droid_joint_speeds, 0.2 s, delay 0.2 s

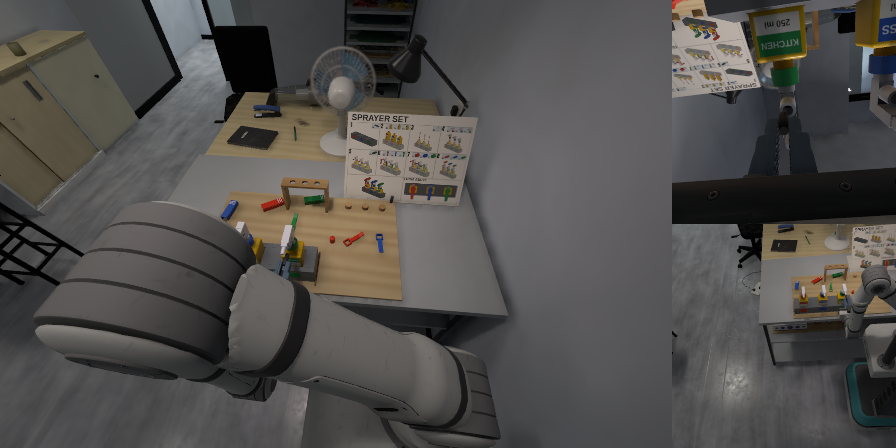R joints -89 39 142 -90 90 3, 285 311 951, 100 0 0, 0 100 4, 8. Torso joints 463. Base. Camera -2 158 1489, 62 7 -78, 11 -99 0

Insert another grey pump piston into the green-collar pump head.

[0.01, 0.00, 0.01, -0.02, 0.00, 0.00, 1.00, 0.000, 0.000, 0.000, 0.00]
